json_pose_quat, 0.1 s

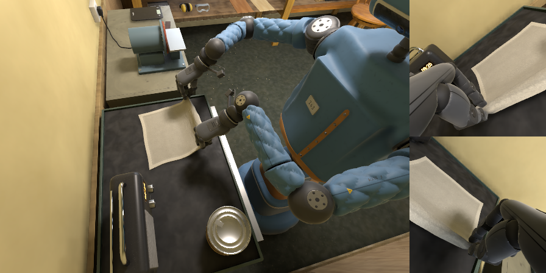R 552 -282 64, 10 1 -100, 99 9 10, 0, tips 16 35 124, 24 51 125, 6 45 63, -14 43 56. L 537 -43 65, 10 1 -100, -99 -10 -10, 0, tips 15 -33 124, 24 -49 124, 6 -45 63, -14 -43 56. Camera 644 303 670, -17 -51 -84, -97 25 4
{"right": {"position": [0.552, -0.282, 0.064], "rotation": [0.034, 0.672, 0.739, 0.036], "gripper": 0.000, "thumb": [0.016, 0.035, 0.124], "index": [0.024, 0.051, 0.125], "middle": [0.006, 0.045, 0.063], "ring": [-0.014, 0.043, 0.056]}, "left": {"position": [0.537, -0.043, 0.065], "rotation": [0.035, -0.742, 0.669, -0.033], "gripper": 0.000, "thumb": [0.015, -0.033, 0.124], "index": [0.024, -0.049, 0.124], "middle": [0.006, -0.045, 0.063], "ring": [-0.014, -0.043, 0.056]}}

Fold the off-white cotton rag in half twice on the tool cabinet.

{"right": {"position": [0.521, -0.274, 0.091], "rotation": [0.037, 0.681, 0.730, 0.038], "thumb": [0.018, 0.052, 0.118], "index": [0.023, 0.036, 0.118], "ring": [-0.013, 0.043, 0.056]}, "left": {"position": [0.516, -0.034, 0.092], "rotation": [0.042, -0.734, 0.676, -0.036], "thumb": [0.018, -0.052, 0.119], "index": [0.023, -0.034, 0.118], "ring": [-0.013, -0.043, 0.056]}}
